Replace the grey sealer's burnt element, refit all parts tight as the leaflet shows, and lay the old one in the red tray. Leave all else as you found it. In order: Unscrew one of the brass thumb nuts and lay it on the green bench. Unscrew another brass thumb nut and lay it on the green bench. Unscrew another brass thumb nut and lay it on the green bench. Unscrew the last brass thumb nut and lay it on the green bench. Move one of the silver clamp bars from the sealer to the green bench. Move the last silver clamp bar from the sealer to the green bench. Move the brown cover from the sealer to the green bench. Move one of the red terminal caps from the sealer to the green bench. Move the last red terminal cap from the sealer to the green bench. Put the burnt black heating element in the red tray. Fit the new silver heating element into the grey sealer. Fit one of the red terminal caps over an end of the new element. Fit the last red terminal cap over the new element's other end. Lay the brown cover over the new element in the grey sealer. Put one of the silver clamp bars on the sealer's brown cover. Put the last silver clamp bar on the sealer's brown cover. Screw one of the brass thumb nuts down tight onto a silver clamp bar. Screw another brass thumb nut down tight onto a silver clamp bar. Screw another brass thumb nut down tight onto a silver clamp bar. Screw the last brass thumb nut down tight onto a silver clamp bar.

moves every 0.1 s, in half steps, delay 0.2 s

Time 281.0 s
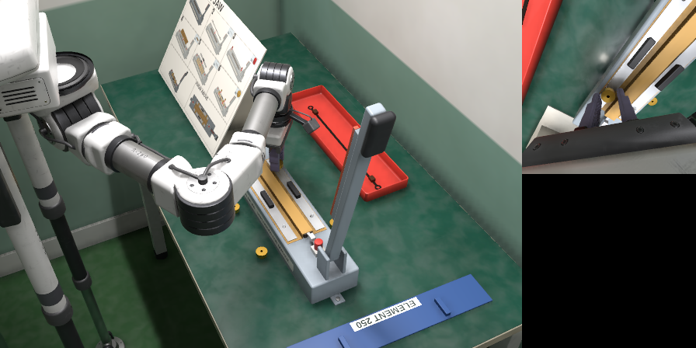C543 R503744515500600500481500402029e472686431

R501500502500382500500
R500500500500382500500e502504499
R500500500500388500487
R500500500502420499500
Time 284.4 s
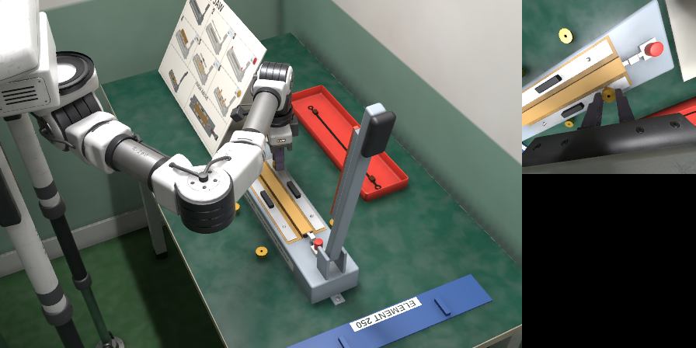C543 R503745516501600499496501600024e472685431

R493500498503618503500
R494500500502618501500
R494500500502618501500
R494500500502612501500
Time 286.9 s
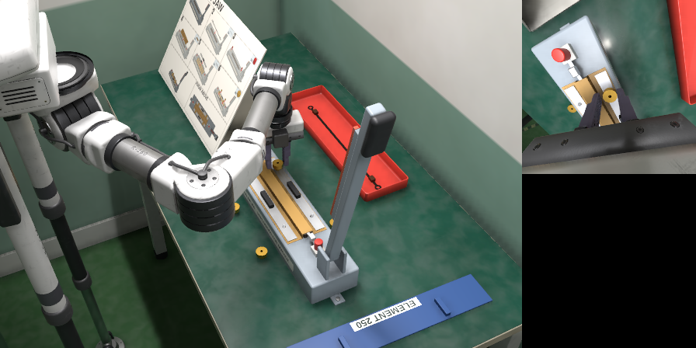C543 R503745515500600500595500531029e472684431

R498500501500390500500
R498500501502390499500
R500500500500390500500
R500500500500390500500
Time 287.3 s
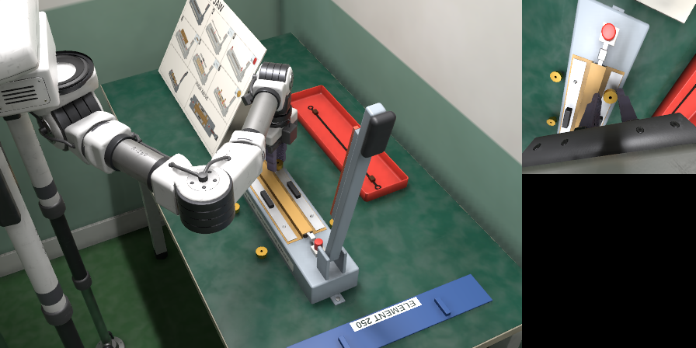C543 R502745515500600500546500589029e472685431

R500500500500396500487
R500500500500428500500
R500500500500462500500
R500500500500486500500
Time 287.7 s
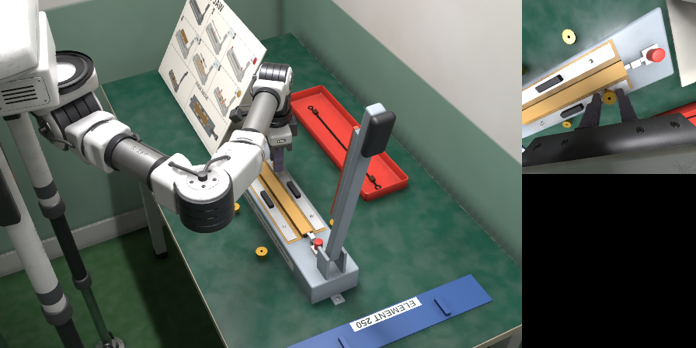C543 R502745515500600500473500596029e472684431

hold
hold
hold
R501500502500500500490
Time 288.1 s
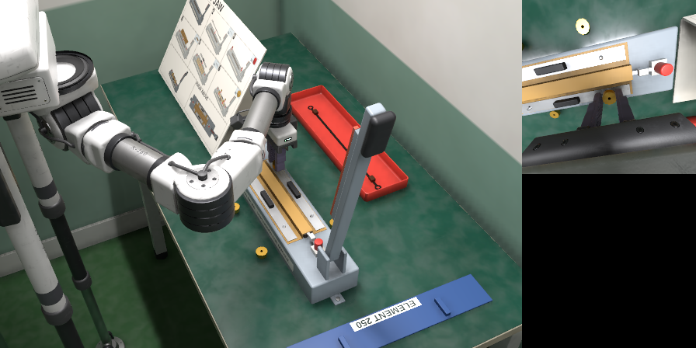C543 R502745515500600499456500590024e472684431

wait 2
R501500502500544500500e499510496
R501500502500588500500
R500500500500610500500
R500500500500612500500
R499500498500612500500
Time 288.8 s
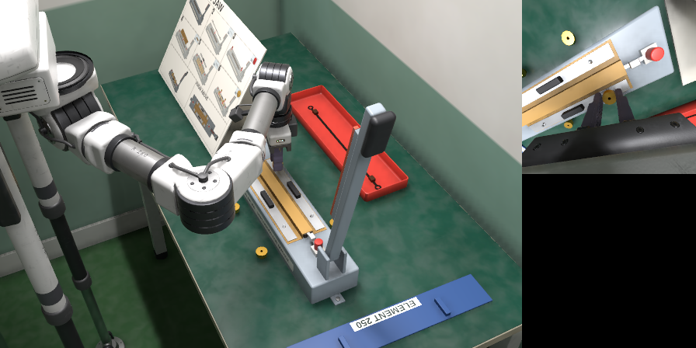C543 R502745515500600500493500600024e472685431

R499500498500614500500
R499500496500614500500
R499500496500606500500
R498500494500570500500
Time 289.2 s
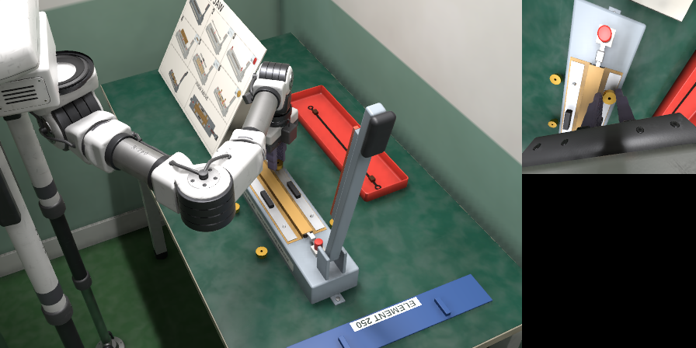C543 R502745516500600500565500576024e472684432

R500500500500500500500
hold
hold
hold
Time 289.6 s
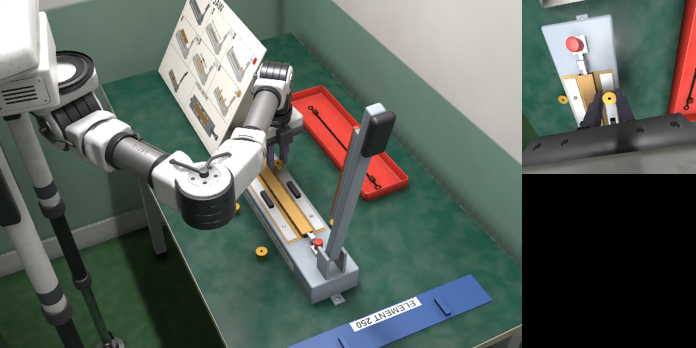C543 R503745516500600500585500553024e473683432

hold
R499500498500502500500
R499500498500528500500
R499500498500554500500
R499500498500548500500
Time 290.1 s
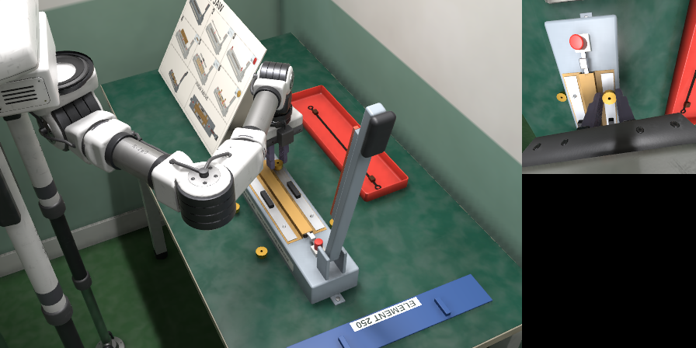C543 R503745516500600500585500553024e473683432

R498500499500524500500
hold
hold
R500500500500500500500
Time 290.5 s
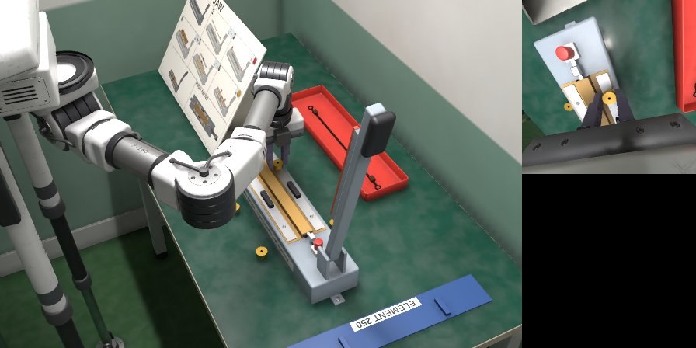C543 R503745516500600500595500531024e473683432

hold
hold
hold
R500500500500500500510
R500500500500500500509
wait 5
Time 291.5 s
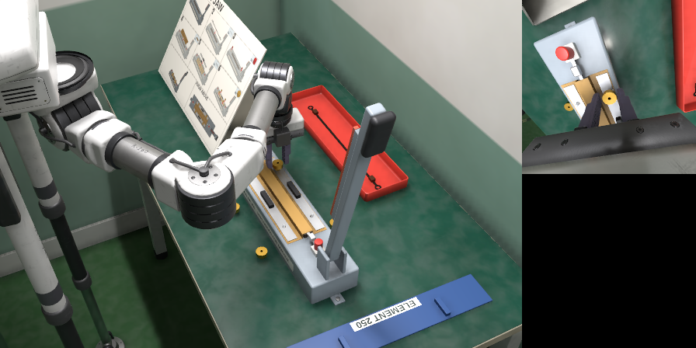C543 R503745516500600500595500531033e473683432

hold
R498488499
R497476497500494500500
R495466483500468500500
R492464463500440500500
R487472431500418500500
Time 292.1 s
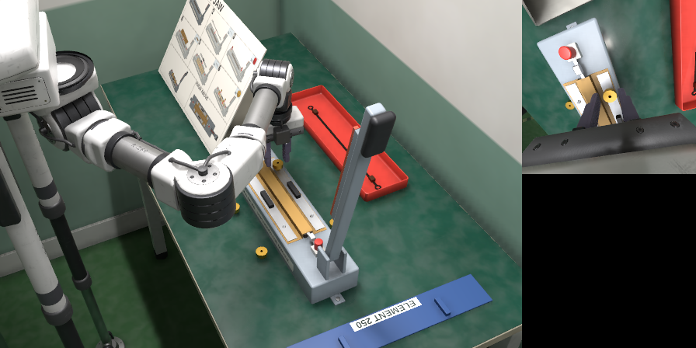C543 R503742516500600500595500532033e472682432

R480488408500408500500
R478498394500402500500e413516427
R478502392500400500500e405522429
R478502392499400498500
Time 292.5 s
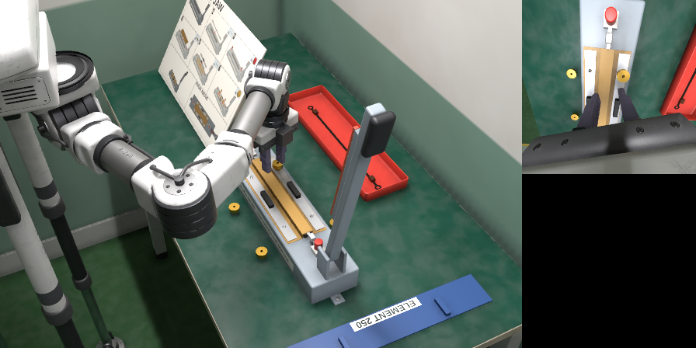C543 R500737504500600500566500575033e463680422

R478500392499400498500
R478504394498398501500
R480514400498396501500
R485540423500396500500
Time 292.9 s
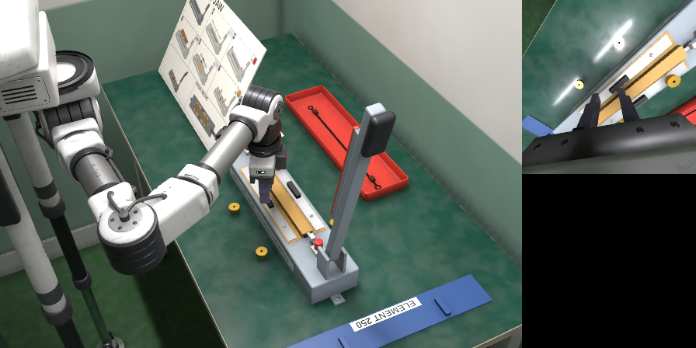C543 R495737482501600500503500600033e443684409

R489562447500398500500e451540487
R495574474498408501500e478542496
R497572490498424499500
R500556500499448498500
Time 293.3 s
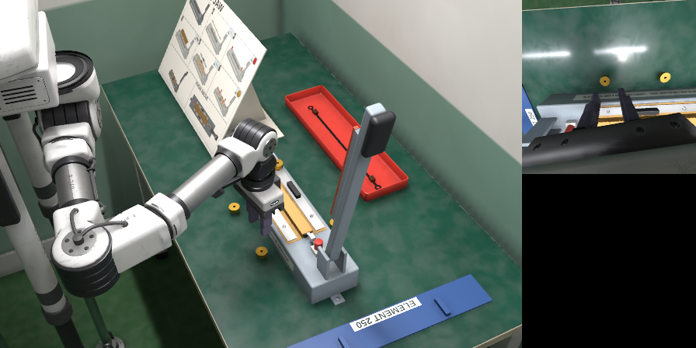C543 R492744466500600500436500577033e427689403

R500534500500468500500
R500514500500484500500
hold
R500500500
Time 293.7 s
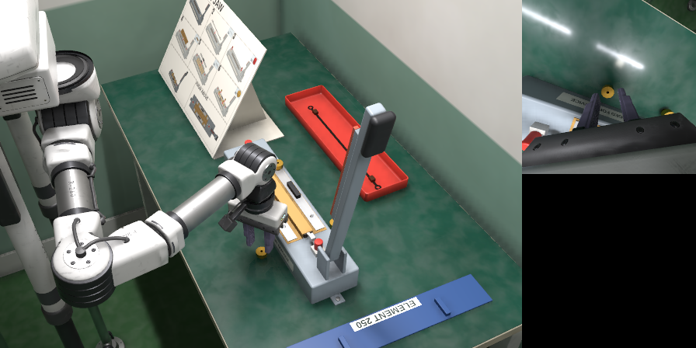C543 R492756464500600500411500546033e426694403

hold
hold
R500500500
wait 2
R502508499
R504514501
R504518501
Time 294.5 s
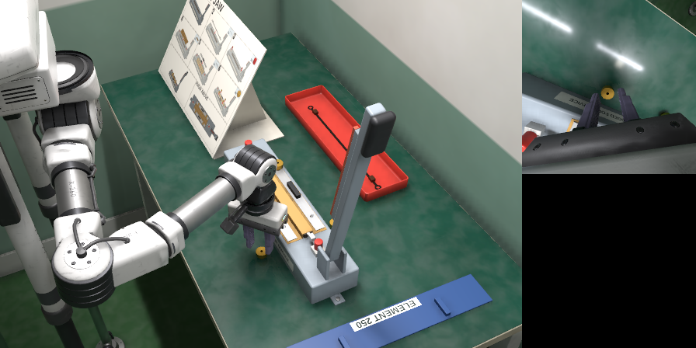C543 R492756464500600500410500544033e426694403

R504518501
hold
hold
R500500500
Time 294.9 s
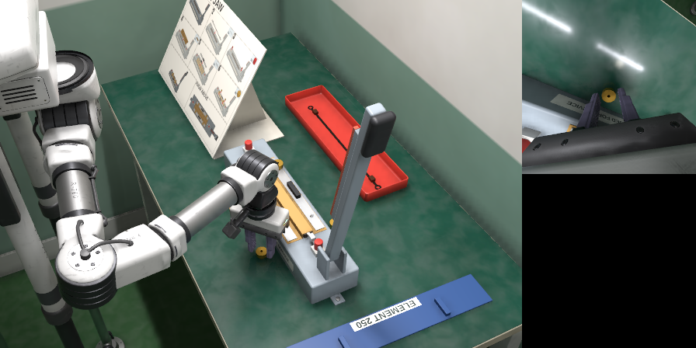C543 R492760465500600500410500544033e427695404

R500500500500500500485
hold
hold
hold
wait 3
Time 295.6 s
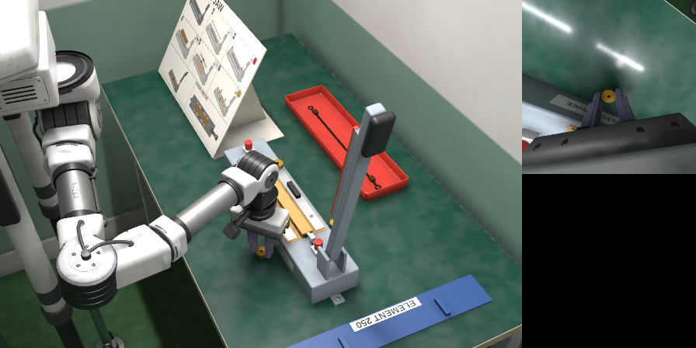C543 R492760465500600500410500544024e427696404

hold
R500492500500494500500
R500480500500482500500
R500466500500452500500
R500458500500420500500e499472496
R500454500500402500500e502472499
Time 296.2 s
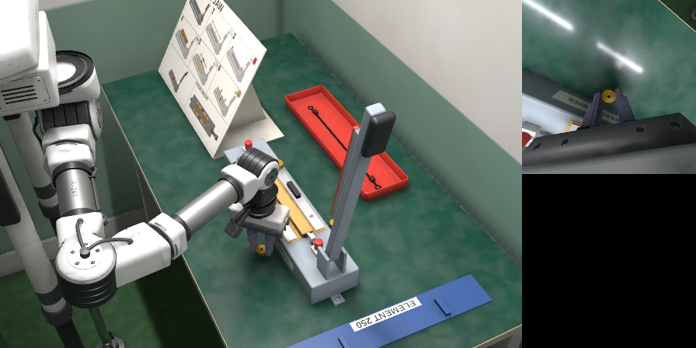C543 R492758465500600500407500536024e427695404

R500454500500398500500
R500452500500396500500
R500454500500396500500
R502454501500396500500
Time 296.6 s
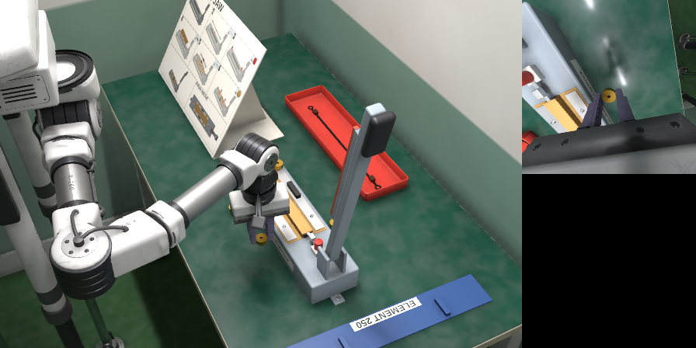C543 R492748465500600500405500469024e427688403

R507458504500396500500
R514466506500396500500e518498505
R519476509500396500500
R527484515500396500500
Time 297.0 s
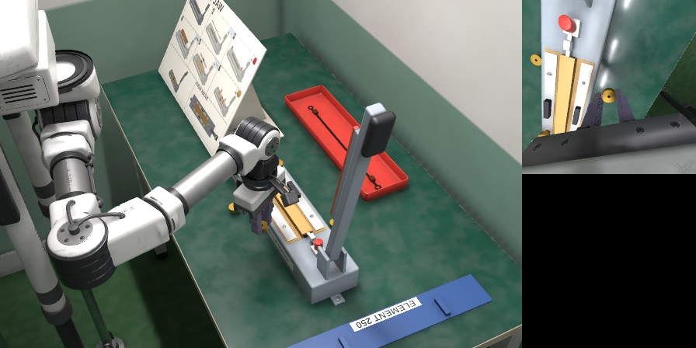C543 R493739465500600500450500413024e428682403

R533490520499396498500
R537496521499398498500
R537500521499402498500
R530502517500422500500
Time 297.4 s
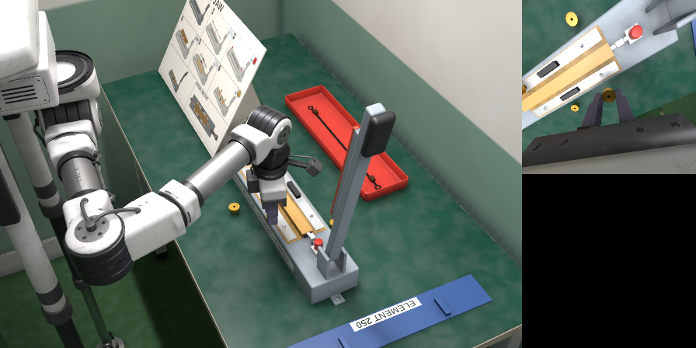C543 R499736468500600500520500402024e434683405

R520502511500448500500
R509502504500474500500
R502500501
hold
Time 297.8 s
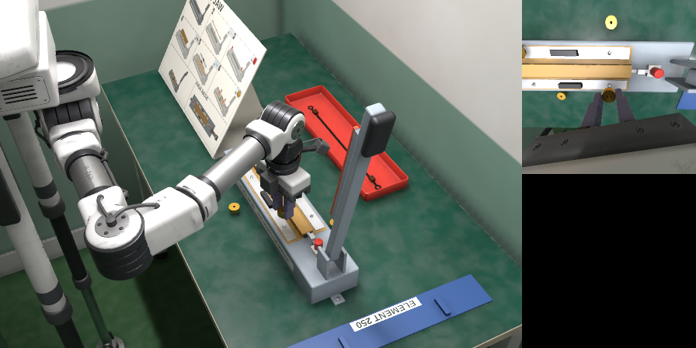C543 R504737471500600500564500423024e441683408

hold
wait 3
R499510498
R499522498500502500500
R499532498
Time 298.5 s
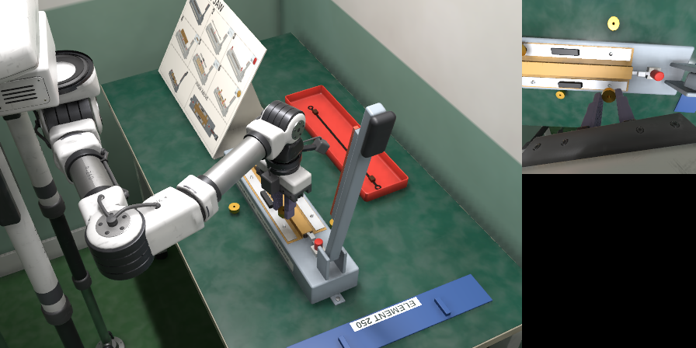C543 R504737471500600500565500424024e441683408

R500532500
R500526500
R500516500
R500508500
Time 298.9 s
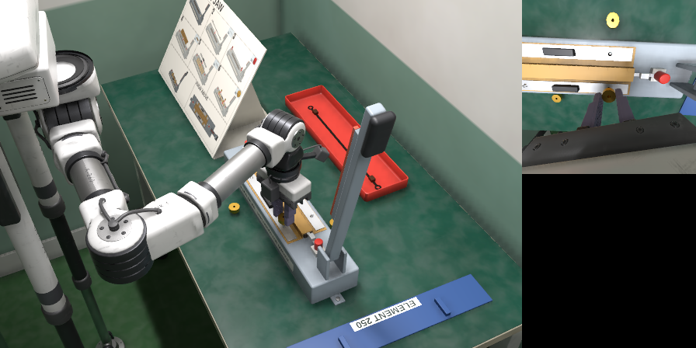C543 R504742471500600500564500423024e441686408

hold
hold
R499504498500548500500e501510502
R499504498500594500500
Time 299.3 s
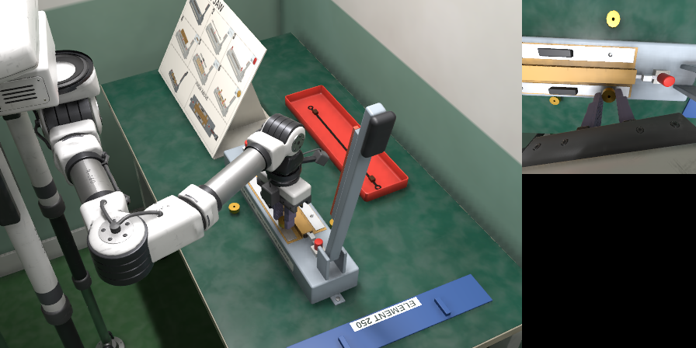C543 R504744471500600500564500423024e441687408

R499504498500618500500
R500502500500620500500
R500500500500622500500
R499496498500614500500
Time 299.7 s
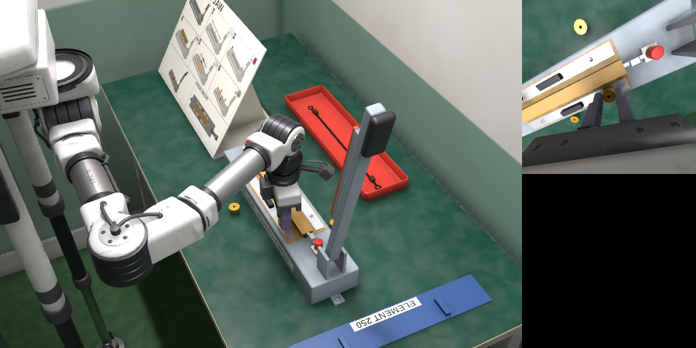C543 R504744471500600500508500400024e441688408

R499496498500574500500
hold
hold
hold
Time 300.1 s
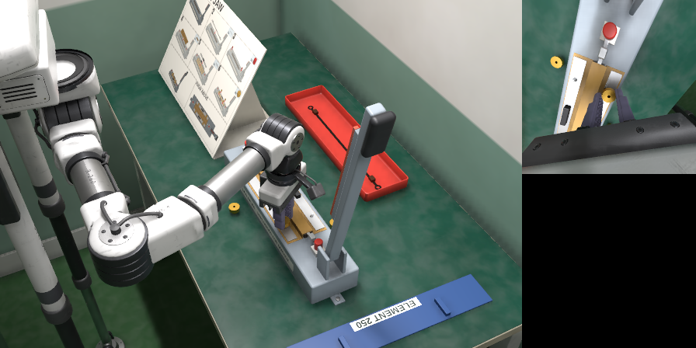C543 R504744471501600500447500415024e441688408

R499498498501546502500
R499500498501592502500
R499500498500618500500
R499500498500620500500e498506499
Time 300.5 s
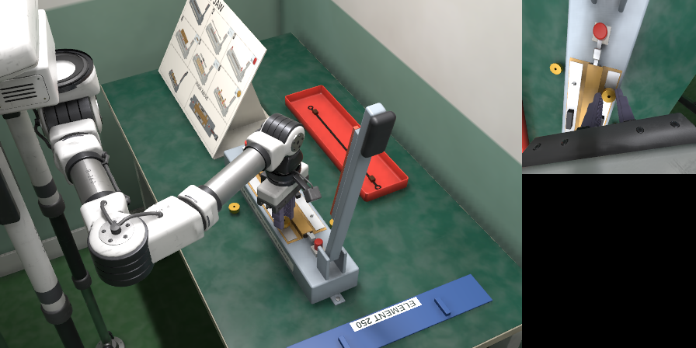C543 R504744471500600500431500428024e441687408

R499500498500620500500
R499500498500620500500
R499500498501620502500
R498500499501620502500e498506499
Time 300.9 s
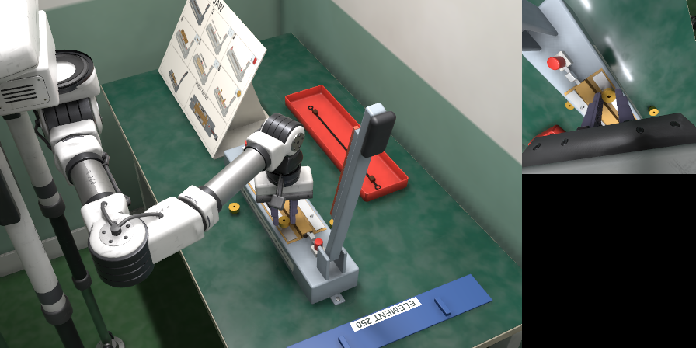C543 R505744471500600500400500503024e441688408

R498500499501618502500
R498500499501618502500
R498500499501620502500
R498500499501620502500e498512499
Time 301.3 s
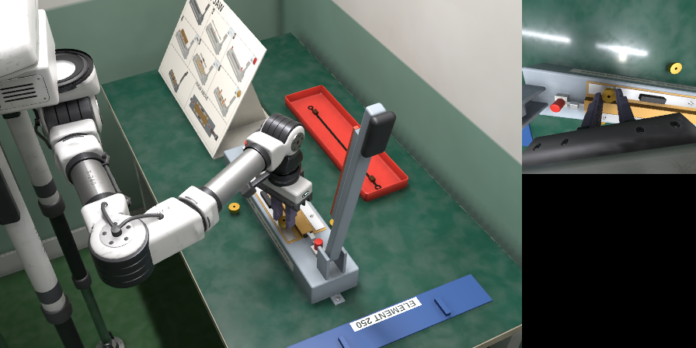C543 R505744471501600500435501576024e441689408

R498500499501620502500
R498500499502620501500
R498500499502620501500
R498500499502620501500
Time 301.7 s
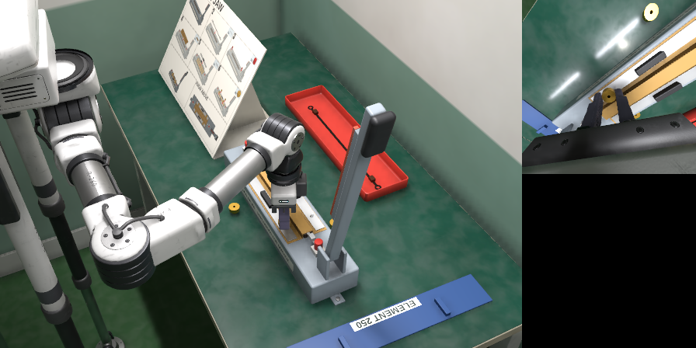C543 R505744471501600499513501599024e441690408

R498500499502618501500
R498500499502618499500e496512499
R498500499502620499500
R498500499502620499500
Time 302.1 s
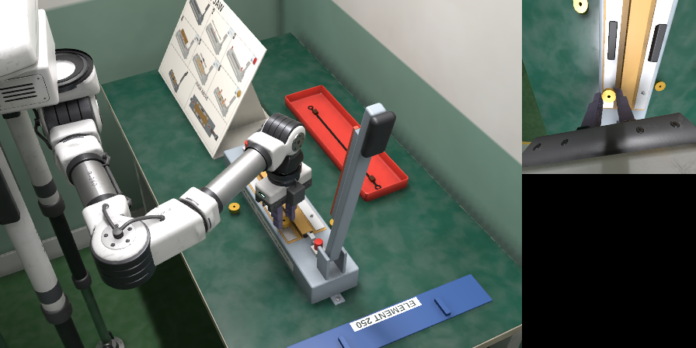C543 R505744471500600499582500557024e441690408

R498500499502620499500
R498502499500614500510
R498502499500580500505
R498502499500540500500
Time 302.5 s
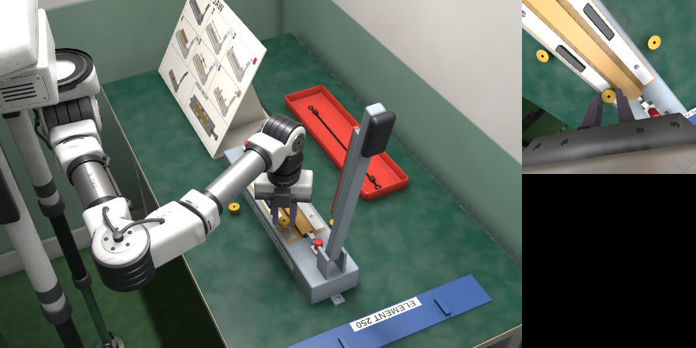C543 R505744471500600500597500477024e441691408

R498500501500514500500
hold
hold
hold
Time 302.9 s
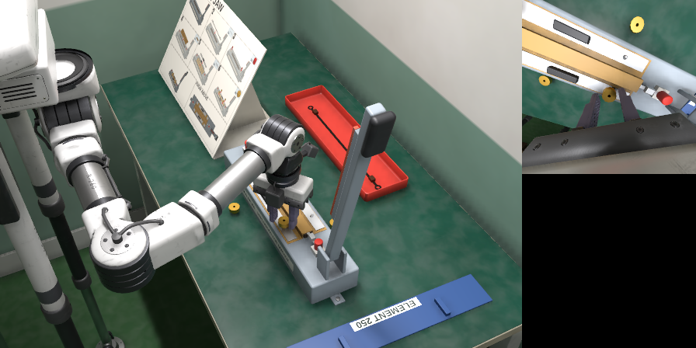C543 R504744471500600500587500451030e441692408

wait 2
R502500499500454500500e500506500
R502500499500406500500
R500500500500382500500
R500500500500382500500
